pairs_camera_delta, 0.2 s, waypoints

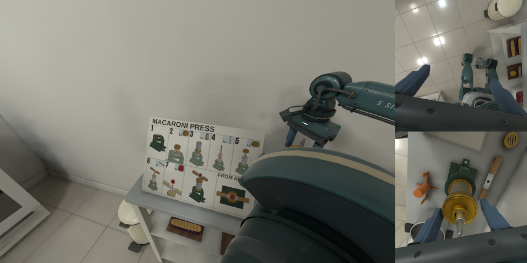R 334 63 436, 4 84 53, -24 -51 83, 69. L -394 99 -18, 0 85 53, 71 -38 60, 110. Base. Head -45 32. Camera 490, 0 -85 -53

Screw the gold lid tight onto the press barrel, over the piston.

R: position x=+0 y=+0 z=-1 rotation rx=-0.1 ry=-41.7 rz=-25.4 | base forward=+0 left=+0 turn_left=+0.0
